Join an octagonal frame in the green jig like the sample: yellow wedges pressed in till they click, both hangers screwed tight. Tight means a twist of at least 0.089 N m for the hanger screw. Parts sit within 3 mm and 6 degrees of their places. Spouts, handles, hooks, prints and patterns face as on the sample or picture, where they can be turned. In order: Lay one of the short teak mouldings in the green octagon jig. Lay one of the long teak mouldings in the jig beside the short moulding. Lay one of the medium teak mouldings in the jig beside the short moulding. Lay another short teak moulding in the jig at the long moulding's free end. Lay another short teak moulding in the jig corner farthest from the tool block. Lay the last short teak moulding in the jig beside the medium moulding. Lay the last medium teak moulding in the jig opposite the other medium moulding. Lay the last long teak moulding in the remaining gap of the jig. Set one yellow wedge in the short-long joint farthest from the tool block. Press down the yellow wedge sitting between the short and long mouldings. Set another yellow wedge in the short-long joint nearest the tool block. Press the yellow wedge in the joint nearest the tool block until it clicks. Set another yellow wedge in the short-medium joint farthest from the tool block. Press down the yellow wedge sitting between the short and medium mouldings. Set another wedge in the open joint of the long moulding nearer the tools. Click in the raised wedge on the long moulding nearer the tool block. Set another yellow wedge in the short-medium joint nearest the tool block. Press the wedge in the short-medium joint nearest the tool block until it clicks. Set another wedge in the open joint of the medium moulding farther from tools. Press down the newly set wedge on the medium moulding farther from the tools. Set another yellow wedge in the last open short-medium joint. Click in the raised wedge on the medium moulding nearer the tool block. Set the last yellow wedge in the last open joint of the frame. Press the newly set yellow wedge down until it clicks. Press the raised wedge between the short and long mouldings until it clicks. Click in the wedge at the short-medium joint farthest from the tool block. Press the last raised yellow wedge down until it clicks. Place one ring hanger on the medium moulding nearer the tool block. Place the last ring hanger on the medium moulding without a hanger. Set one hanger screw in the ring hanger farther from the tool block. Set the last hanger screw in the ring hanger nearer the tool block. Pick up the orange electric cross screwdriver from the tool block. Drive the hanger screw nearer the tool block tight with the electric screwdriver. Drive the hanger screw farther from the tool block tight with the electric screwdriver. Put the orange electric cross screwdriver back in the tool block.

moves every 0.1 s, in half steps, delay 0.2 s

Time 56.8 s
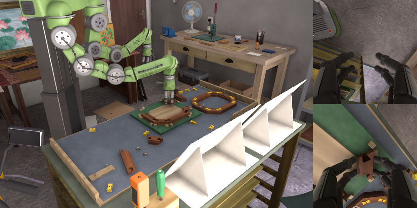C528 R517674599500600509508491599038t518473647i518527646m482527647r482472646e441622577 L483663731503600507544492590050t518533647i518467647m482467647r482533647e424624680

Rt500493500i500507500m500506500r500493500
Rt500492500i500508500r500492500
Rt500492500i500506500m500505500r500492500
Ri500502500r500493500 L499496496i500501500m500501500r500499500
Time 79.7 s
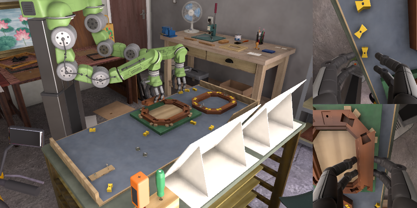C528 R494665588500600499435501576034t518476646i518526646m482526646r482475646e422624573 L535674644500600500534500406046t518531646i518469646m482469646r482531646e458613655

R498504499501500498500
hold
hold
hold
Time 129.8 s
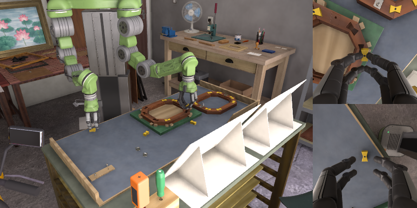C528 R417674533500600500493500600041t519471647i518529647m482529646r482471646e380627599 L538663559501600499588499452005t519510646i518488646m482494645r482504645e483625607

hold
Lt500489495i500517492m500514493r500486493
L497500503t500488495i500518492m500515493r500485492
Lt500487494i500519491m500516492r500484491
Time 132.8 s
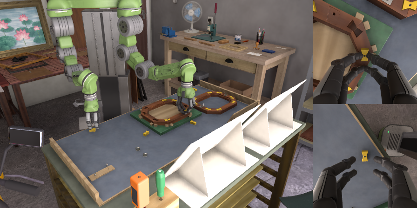C528 R417674533500600500493500600041t519471647i518529647m482529646r482471646e380627599 L537671560500600500589500454005t519510646i518488646m482494645r482505645e481627609

Li500515493m500512494r500488494
Lt500493497i500511496m500509496r500491496
Lt500498499i500504499m500503499r500497499
L498502501t500501500i500499500m500499500r500501500
Lt500501500i500499500m500499500
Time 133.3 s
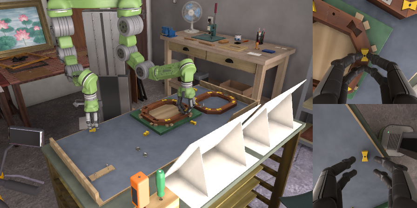C528 R417674533500600500493500600041t519471647i518529647m482529646r482471646e380627599 L537671560500600500589500454005t519510646i518488646m482494645r482505645e481628609

Lt500502500i500498500m500498500r500502500
Lt500503500i500498500m500498500r500502500
Lt500505500i500495500m500496500r500504500
L499492502t500505500i500495500
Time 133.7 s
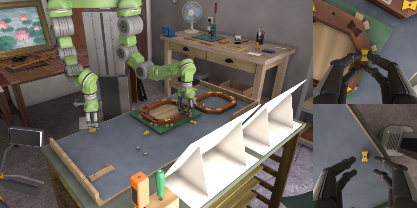C528 R417674533500600500493500600041t519471647i518529647m482529646r482471646e380627599 L537671560500600501589500454008t519511646i518487646m482492645r482507646e481628609

L499484502t500505501i500494501
L499484502i500498500m500497500r500504500
Lt500500501i500501501m500497501r500505501
Lm500497501r500505501
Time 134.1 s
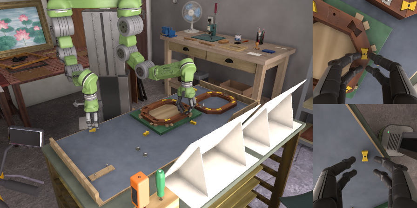C528 R417674533500600500493500600041t519471647i518529647m482529646r482471646e380627599 L537670560500600501589500454017t519516646i518482646m482488645r482510646e481627609

Lm500497501r500504501
L499498502t500497500i500502500m500501501r500498501
L503498510t500494500i500506500m500504501r500496501
L505498517m500505500r500495500
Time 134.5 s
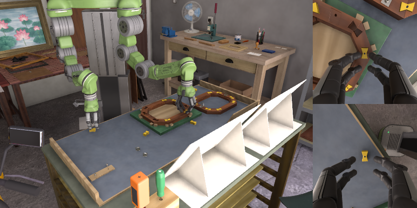C528 R417674533500600500493500600041t519471647i518529647m482529646r482471646e380627599 L537669560500600500589500454017t519516647i518483647m482485646r482515646e481626609

L508498523498500499500t500494500i500506500m500506500r500494500
L508498521t500494500i500506500m500506500r500494500
L504500513t500494500i500506500m500506500r500494500
L500504506i500506500m500505500
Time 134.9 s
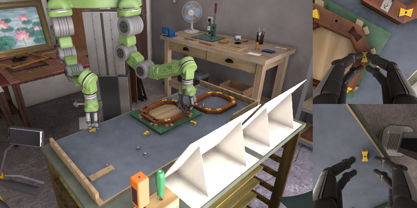C528 R417674533500600500493500600041t519471647i518529647m482529646r482471646e380627599 L539669563500600499589500454004t519509647i518489647m482490647r482510647e481627610

L499512502t500495498i500507497m500508497r500492497
L499518502t500486493i500521489m500521489r500479489
L497526503t500491496i500513494m500513494r500486494
L499532502t500479488i500530482m500531481r500469481
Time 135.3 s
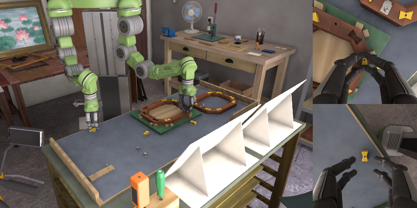C528 R417674533500600500493500600041t519471647i518529647m482529646r482471646e380627599 L539670564501600499589499454000t519505647i518493647m482494647r482506647e481627611

L497538503t500468477i500543465m500543464r500456464
L497540503t500466475i500545462m500546461r500454460
R504500499 L497540503
Lt500468476m500545462r500455462
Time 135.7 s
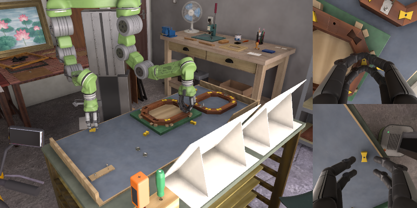C528 R416673533501600500493500600041t519471647i518529647m482529646r482471646e380627599 L540671564502600498589497455000t519503646i518494646m482495646r482504646e481628610

L495538504504502505500
hold
hold
R506510498t500503500i500497500m500498500r500502500 L497508503501500502500t500469477i500544464m500544463r500456463
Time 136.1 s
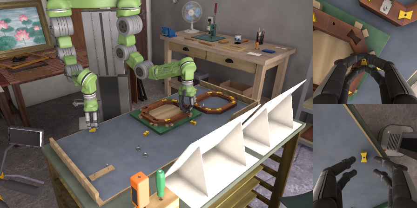C528 R416673533501600500493500600041t519471647i518529647m482529646r482471646e380627599 L540671564502600498589497454000t519503645i518494645m482496645r482504646e481629610

R506520500501502502500t500505500i500495500m500496500r500504500 L497478503500500500500t500479485i500533477m500533476r500467476
R504520501 L500462500t500502497i500506494m500505494r500495494
R501514502t500505500i500495500m500496500r500504500 L500458500t500519501i500485501m500483501r500517501
R497514503t500505500i500495500m500496500r500504500 L495474504t500519502i500481502m500481501r500519501
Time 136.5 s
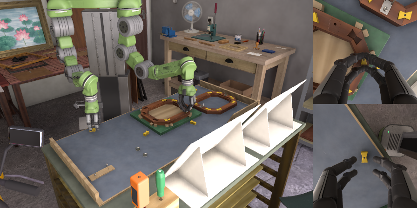C528 R417676533500600500494500600035t519475647i518526647m482526646r482473646e380628599 L540669563502600499589498454000t519503645i518494645m482495646r482505646e480628611

R497514503t500505500i500495500m500496500r500504500 Lt500516502i500482503
R497510503t500505500i500495500m500496500r500504500
Rt500505500i500495500m500496500r500504500
Rt500505500i500495500m500496500r500504500
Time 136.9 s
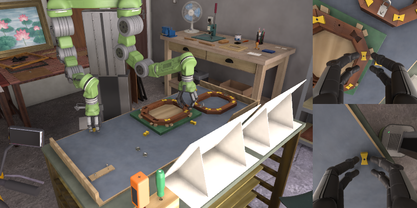C528 R417679533500600500494500600024t519480647i518520647m482522646r482478646e380629599 L539664564502600498589497454029t519523647i518478647m482478646r482522647e481625611

Rt500505500i500495500m500496500r500504500
R499500502t500505500i500495500m500496500r500504500 L499498502
Rt500505500i500495500m500496500r500504500
Ri500495500m500496500r500504500
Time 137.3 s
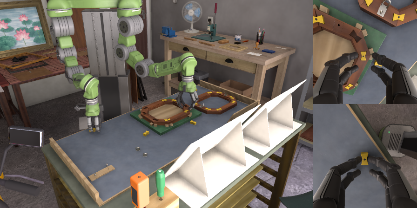C528 R417680533500600500494500600012t519486647i518515647m482518646r482482646e380629599 L540665563502600499589498454032t519524646i518476647m482476646r482524647e481625610

Rt499500500i500499500m500496500r500504500
Ri500500499m500496500r500504500
Rt500500499m500496500r500504500
Rt500509497i500488496m500492497r500508497
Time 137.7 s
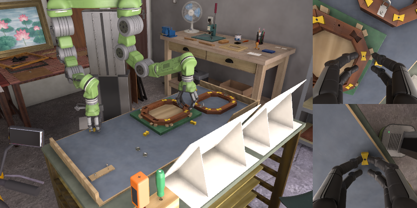C528 R417680533500600500494500600009t518488647i518513647m482513646r482486646e380629600 L539665564502600499589498454032t519524646i518476647m482476646r482524647e481625610

Rt501520490i500472486m500476487r500524487
Rt500529483i500460474m500466476r500535476
Rt500525485i500464477m500473482r500527482 L499500502
Rt500522488i500467481m500477486r500523486
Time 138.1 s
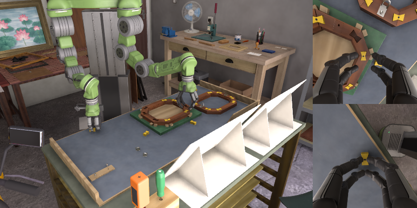C528 R417680533500600500494500600005t519490646i518511646m482505643r482494643e380629600 L540665563502600499589498454032t519524646i518476647m482476646r482524647e481625610

Rt500520489i500469483m500479488r500521488
Rt500520490i500470484m500481489r500520489 L499498502
Rt500519491i500471485m500481490r500519490
R499494502t500518491i500472485m500482490r500518490 L499494502
R499486502i500473486m500483491r500517491 L499486502
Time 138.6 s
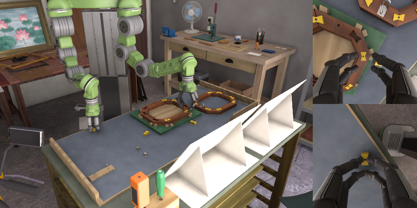C528 R417680533500600500494500600004t518491646i518511646m482505643r482495643e380629600 L540665563502600499589498454032t519524646i518476647m482476646r482524647e481625610

R499470502t500517492i500475487m500484492r500516492 L499484502
R498452501t500516492i500476488m500486493r500514493
R498440501i500477488 L497496503
R497436503t500515493i500478489m500487493r500513493
